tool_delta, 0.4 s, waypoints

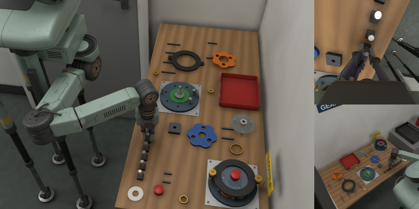R -38 1092 787, -1 100 0, -100 -1 -10, 11. Base. Camera 1140, 0 76 65, 100 0 0

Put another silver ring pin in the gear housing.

R490495415500500500489 B500500500
